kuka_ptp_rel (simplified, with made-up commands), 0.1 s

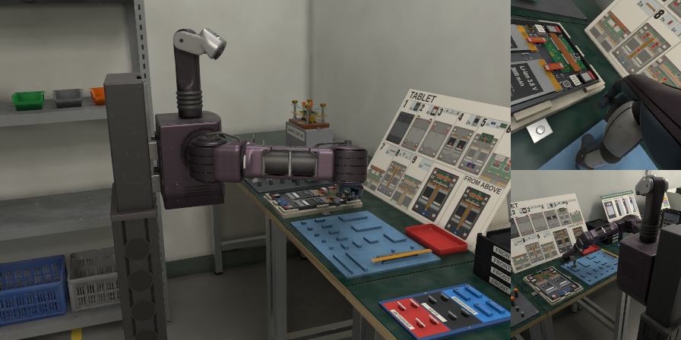R joints 89 26 -102 105 57 -50 64, 503 53 30, -7 13 -99, 86 52 1, 25, tips 14 13 91, 13 66 91, 5 37 62, -8 34 55, -18 33 50. Torso joints 543. Base. Camera -90 -1266 565, 23 93 -28, 97 -24 -2

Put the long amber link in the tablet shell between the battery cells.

PTP_REL {A1 0.76, A2 3.49, A3 -0.98, A4 -0.13, A5 6.02, A6 3.13, A7 -10.14}
GRIP(24.8)
